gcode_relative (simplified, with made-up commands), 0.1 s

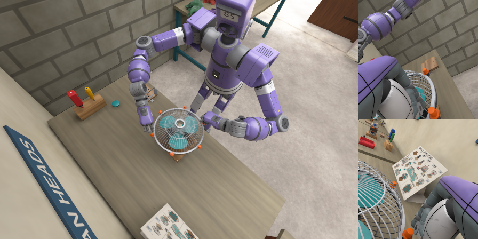R 572 -3 227, 6 30 -95, 52 80 29, 0, tips 21 44 80, 17 48 125, 6 43 74, -10 40 67. L 319 163 226, -6 -30 -95, -13 95 -29, 0, tips 21 -44 81, 17 -47 124, 6 -44 75, -10 -40 66. Base. Camera 806 340 1040, -41 -30 -86, -70 71 8

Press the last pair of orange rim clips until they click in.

T1 G91 G1 X0.8 Y0.7 Z-5.7 A0.0 B0.0 C-0.4 S0.0
T2 G91 G1 X-1.5 Y-0.8 Z-5.0 A0.0 B0.0 C-0.2 S0.0
